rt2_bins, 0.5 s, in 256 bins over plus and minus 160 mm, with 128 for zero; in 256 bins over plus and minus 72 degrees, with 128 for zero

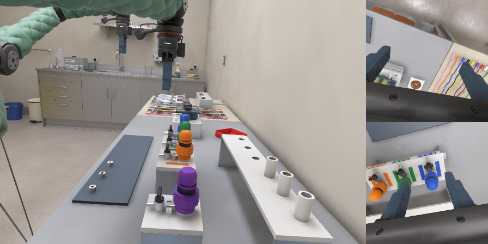R 745 -143 269, 0 0 -100, 13 99 0, 55. L 556 417 365, 0 0 -100, 0 100 0, 110. Base. Camera 701 -783 335, 15 95 -26, 99 -13 7

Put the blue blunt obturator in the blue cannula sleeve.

0 118 129 136 128 128 128 127 129 128 128 128 128 128 0 128 128 128
